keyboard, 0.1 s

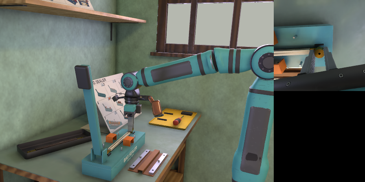R -15 419 1138, 0 100 0, 19 0 98, 22. Camera 1305, 1 21 98, 100 -3 0

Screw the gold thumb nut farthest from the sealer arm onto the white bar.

> q11 z15
